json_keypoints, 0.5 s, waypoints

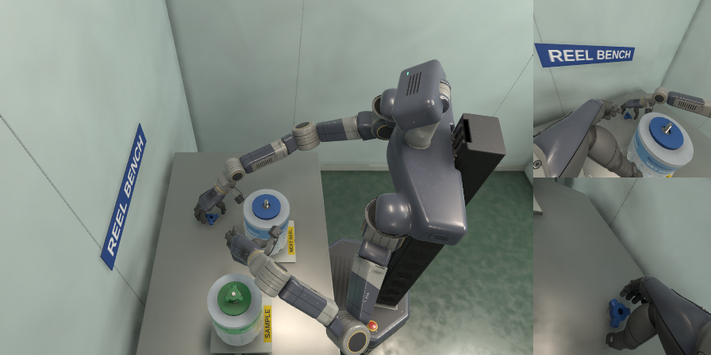R 655 52 38, 0 0 -100, 77 64 0, 70, tips 15 5 125, 21 90 126, 4 91 125, -12 89 121, -28 92 108. L 439 250 313, -10 -70 -70, -99 14 0, 96, tips 15 14 122, 21 -107 123, 4 -108 124, -12 -107 121, -28 -104 103. Base. Camera 288 774 1311, 12 -59 -79, -98 -21 0
{"right": {"points": [655.1, 51.6, 158.0, 620.1, 23.2, 38.0, 689.2, 80.6, 37.9], "thumb": [14.9, 5.5, 124.9], "index": [21.0, 89.6, 125.8], "middle": [3.9, 91.1, 125.5], "ring": [-12.0, 89.1, 121.3], "little": [-27.6, 92.4, 108.1]}, "left": {"points": [450.5, 334.1, 397.4, 381.5, 257.7, 312.8, 496.4, 241.6, 313.2], "thumb": [14.6, 13.6, 122.5], "index": [21.1, -106.5, 123.5], "middle": [3.8, -107.7, 124.3], "ring": [-12.2, -107.5, 121.5], "little": [-27.7, -103.8, 102.5]}, "base": [0.0, 0.0, 0.000]}

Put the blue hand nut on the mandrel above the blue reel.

{"right": {"points": [654.9, 50.5, 145.0, 621.9, 23.7, 25.0, 687.4, 78.1, 25.0], "thumb": [15.1, 6.6, 124.4], "index": [21.0, 87.0, 125.2], "middle": [3.9, 86.9, 125.5], "ring": [-12.0, 87.9, 121.3], "little": [-27.6, 90.0, 109.3]}, "left": {"points": [450.4, 334.2, 397.4, 381.4, 257.7, 312.8, 496.3, 241.6, 313.3], "thumb": [14.6, 14.1, 122.3], "index": [21.0, -106.7, 123.4], "middle": [3.8, -108.0, 124.5], "ring": [-12.1, -107.1, 121.3], "little": [-28.0, -105.4, 102.0]}, "base": [-0.3, -0.3, 0.000]}
